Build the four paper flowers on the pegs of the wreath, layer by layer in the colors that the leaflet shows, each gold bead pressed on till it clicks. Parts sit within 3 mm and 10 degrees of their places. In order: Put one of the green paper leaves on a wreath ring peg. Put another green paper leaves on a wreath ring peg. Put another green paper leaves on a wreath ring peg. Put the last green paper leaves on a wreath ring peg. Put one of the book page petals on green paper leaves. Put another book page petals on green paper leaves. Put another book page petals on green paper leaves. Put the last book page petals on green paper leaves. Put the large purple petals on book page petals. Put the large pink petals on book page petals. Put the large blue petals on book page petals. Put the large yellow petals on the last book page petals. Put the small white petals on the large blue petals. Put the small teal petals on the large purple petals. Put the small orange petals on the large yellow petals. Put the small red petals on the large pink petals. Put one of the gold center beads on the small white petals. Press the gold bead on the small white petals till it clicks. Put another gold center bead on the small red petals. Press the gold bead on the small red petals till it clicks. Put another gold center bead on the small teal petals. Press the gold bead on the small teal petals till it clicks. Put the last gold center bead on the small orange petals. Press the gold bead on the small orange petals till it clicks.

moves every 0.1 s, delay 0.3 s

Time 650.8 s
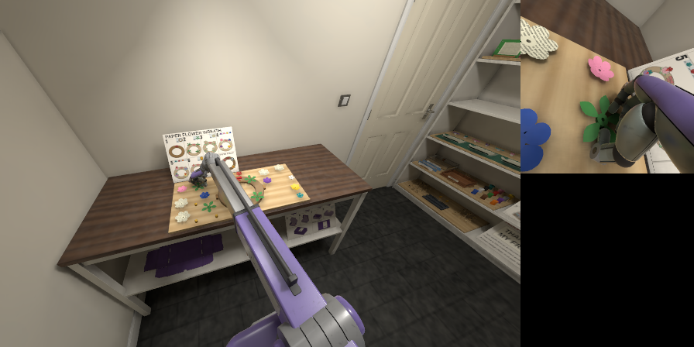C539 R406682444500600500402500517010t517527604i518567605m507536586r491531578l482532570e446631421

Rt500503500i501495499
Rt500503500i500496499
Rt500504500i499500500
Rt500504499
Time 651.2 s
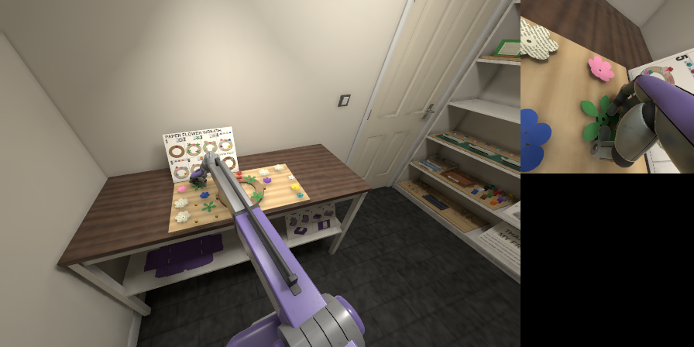C539 R406682444500600500402500517003t518530604i519561604m507536586r491531578l482532570e446631421

Rt500505499
R501495501t500505499
R502490502t500505500
R506481502501502500500
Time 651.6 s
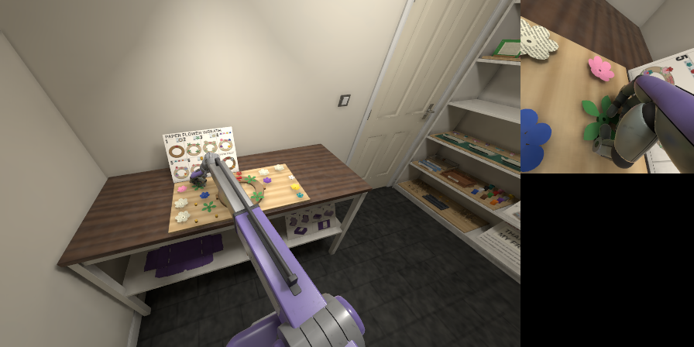C539 R406682444500600500402500517000t517533604i518561604m507536586r491531578l482532570e446631421

R512473501500504500500i500499500
R523468499499507499500t501504499
R536469499499511498500
R545471499499514497500
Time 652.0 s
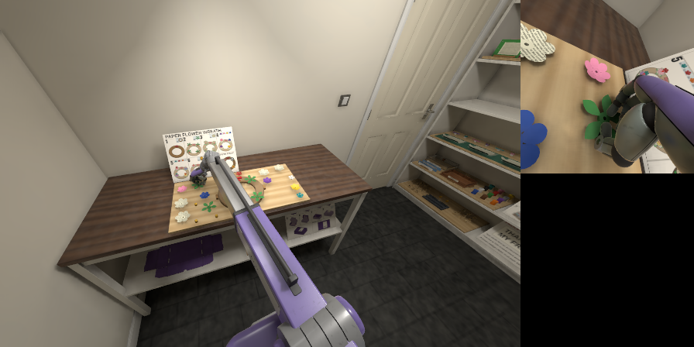C539 R407677445500600500402500519000t517536605i518562605m507536586r491531578l482532570e448625421

R548473499499515497500i500499499
R548472499499515497500t500501498
R548472499498515497500t501501497i501496498m500499498r500499498l501500499
R545474499498514496500m500498496r500499496l501499497
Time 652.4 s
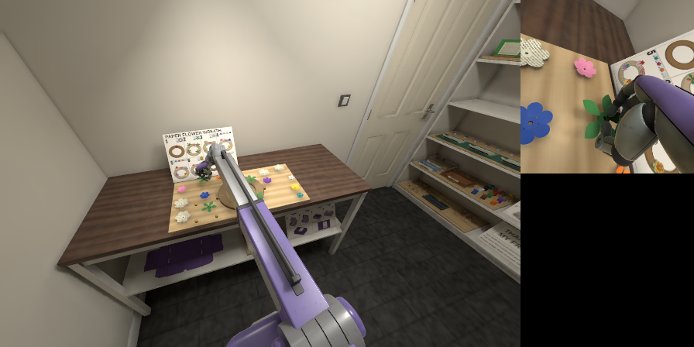C539 R422665445503600498406503535000t517537606i518562605m507536586r491531578l482532570e460614416

R540477500499513497500m500498496l501499496
R532481499499510497500i500498499m500498496r500499496l501499496
R522487499499507498500m500499496r500499496
R513492499500504499500
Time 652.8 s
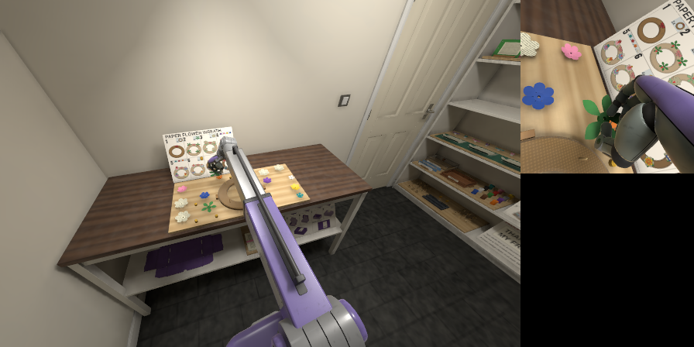C539 R440655444506600495416508553000t517535605i519561604m507535584r491531576l482532568e473605411

Rr500500496l501500499
hold
hold
R501504499501499500500
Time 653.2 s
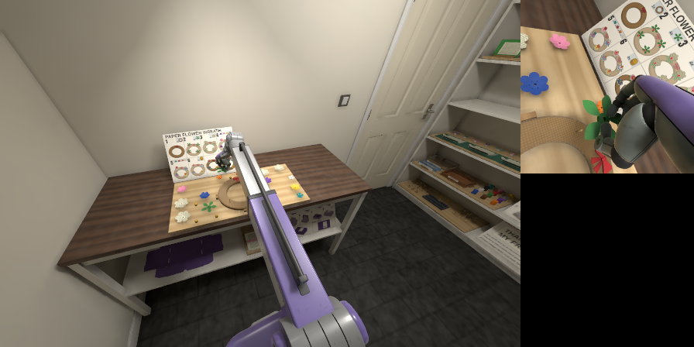C539 R448650444507600494421509561000t517535605i519561604m507534580r491530573l482531564e478602410

R501511499502499501500
R501521499503498503500
R501529499503498503500
R501533499503498503500
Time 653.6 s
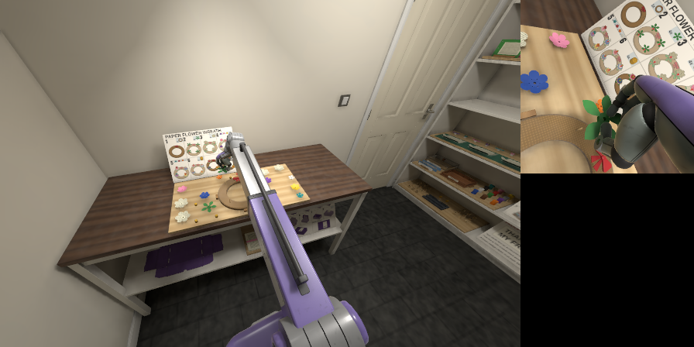C539 R448653444507600495421508560000t517535605i519561604m507534579r492530571l483531563e478604409

R501532499503499502500
R501523499502499502500
R501512499
R501505499
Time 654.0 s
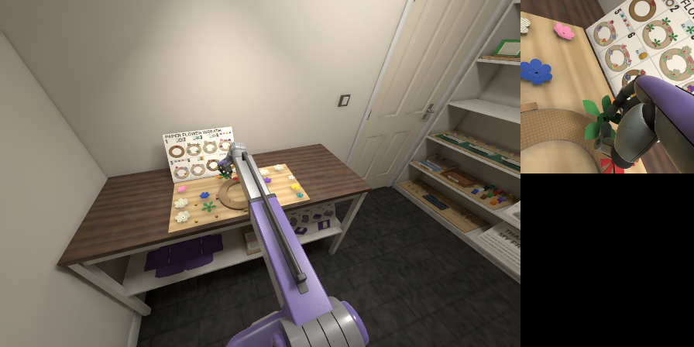C539 R448666444504600500419503558000t517535605i519561604m507534579r492530571l483531563e480616408

R501503499
R501502499
R500502499
R500501499
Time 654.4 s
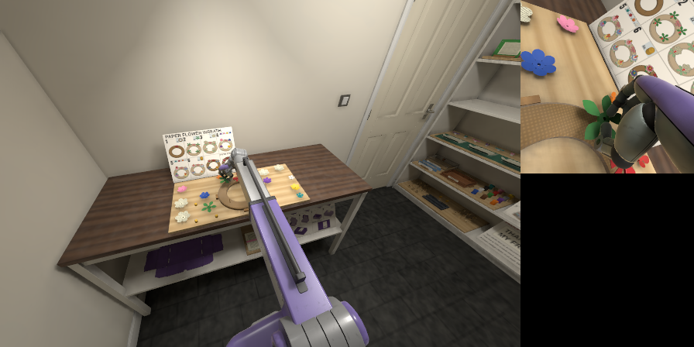C539 R448670444502600500418502558000t517535605i519561604m507534579r492530571l483531563e480620407

hold
hold
R501508499m500500499
R501516499t500498500i500503500m500500501r500500501l500500502
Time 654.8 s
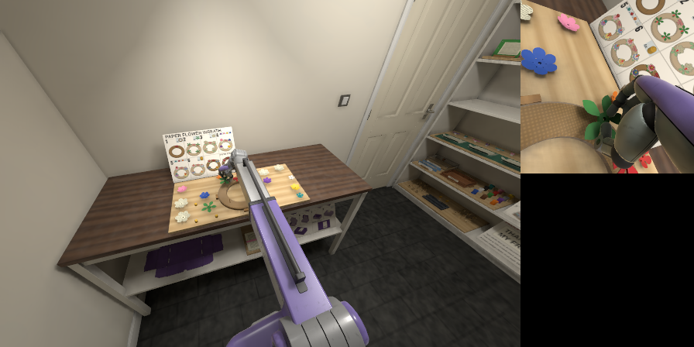C539 R448671444502600500418502558000t517535605i519561604m507534579r492530571l483531563e480621407

R501517500t498489502i498512501m500501503r500501503l500501504
R501511500t499484502i498517501r500500505l500501505
R502505500t499485503i498516501m500501503r500501504l500502504
R502501500t500490501i499508500m500501503r500501503l500501502
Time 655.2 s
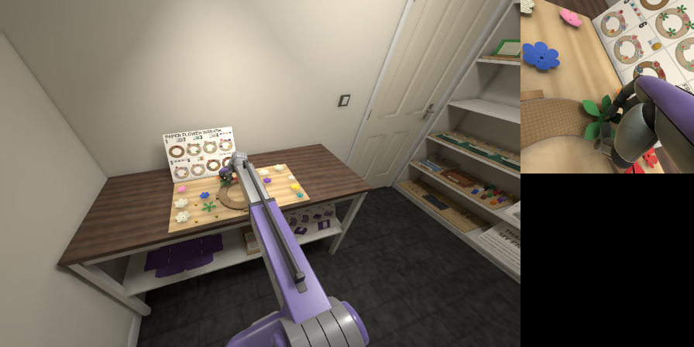C539 R448676444502600500418502558001t517533605i518564604m507534580r492530573l482531565e480625407

R502499501t500496500m499502505l500501502
R502499501
Rl500500502
hold
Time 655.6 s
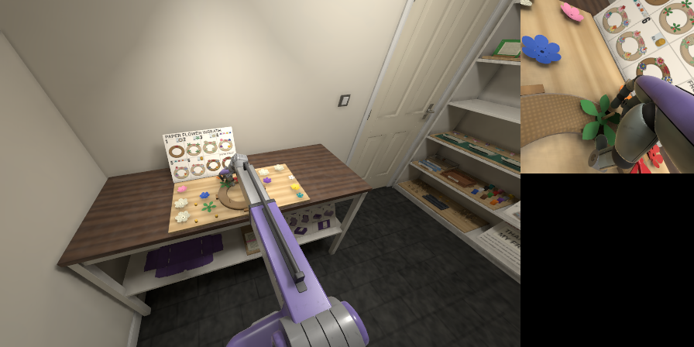C539 R449677445502600500418502558025t516517607i516579605m507535584r492531577l482532568e480626408

hold
R501493499l500500501
R500488498500501500500
R498483491500502500500
R494482482500503500500
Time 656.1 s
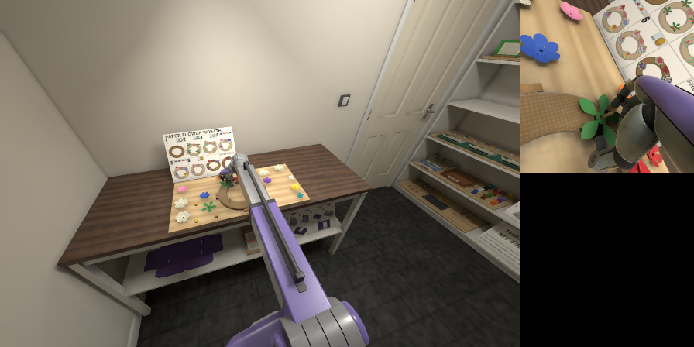C539 R449677445503600500418502558025t516517607i516579605m506536587r492532578l482532570e481626408

R489488470500506501500
R485498461500508501500
R482504455500509501500
R481505453500509501500
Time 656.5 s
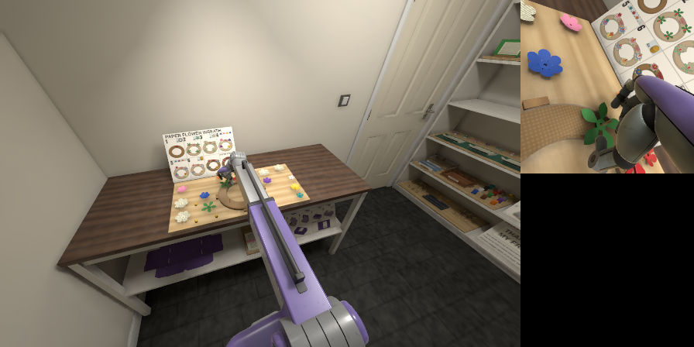C539 R446671438502600500421502562025t516517607i516579605m506536587r492532578l482532570e478621400

R482505453500509501500
R483505455500509501500
R484504460500508501500
R487503467500506501500
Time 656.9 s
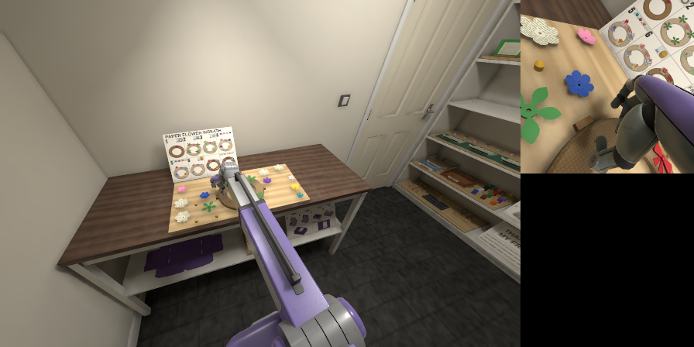C539 R438673420501600500430500572025t516517607i516579605m506536587r492532578l482532570e471623380

R491502476500504500500
R495501484499503500500
R497500492
R500500497
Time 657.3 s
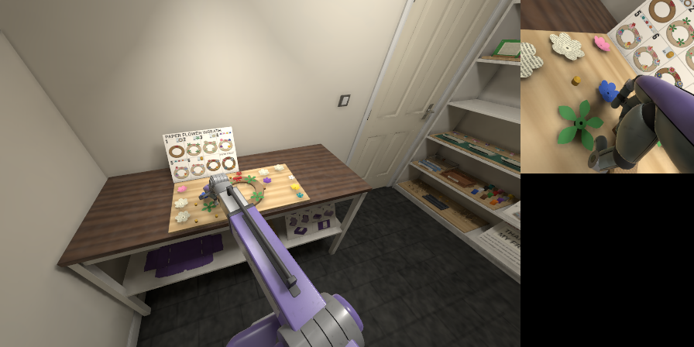C539 R433675406500600501437499578025t516517607i516579605m506536587r492532578l482532570e466625365

hold
hold
hold
R501505500
R501510500
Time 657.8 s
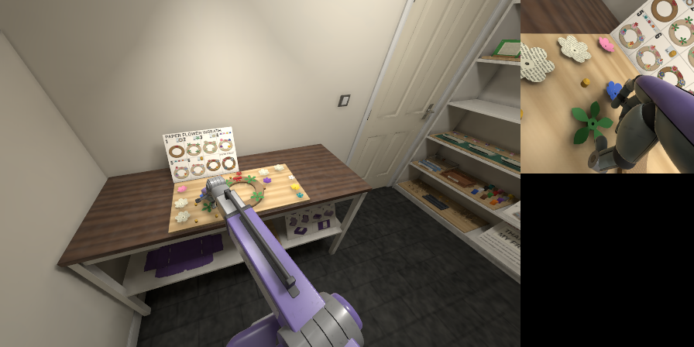C539 R432675404500600500438500579025t516517607i516579605m506536587r492532578l482532570e466625364

R501513500
R501512499
R501509499
R501507500
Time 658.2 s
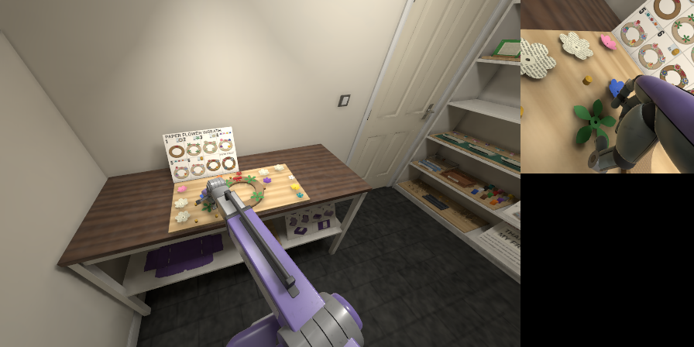C539 R432679404500600500438500579025t516517607i516579605m506536587r492532578l482532570e466628364

hold
R501500500
hold
hold
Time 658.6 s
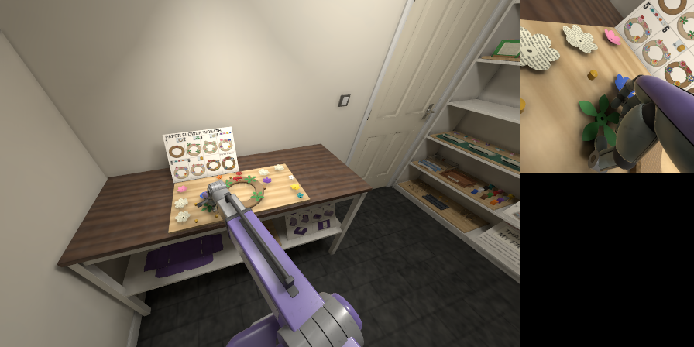C539 R432682404500600500438500579025t516517607i516579605m506536587r492532578l482532570e466631364

hold
R500499499t500503498i500497500
Rt501504498i501495500
R500499499t501504498
R500499499t501504498i501495500
R500499499t500505499i500495500
R500499499t500505500i500495500
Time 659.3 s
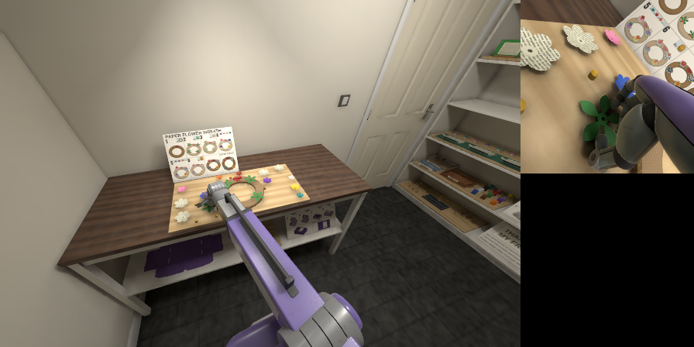C539 R431682404500600500438500579021t517520605i517576605m506536587r492532578l482532570e465631364

Rt500504500i500495500
Ri501495500
Ri501495500
Rt501502500i501495499
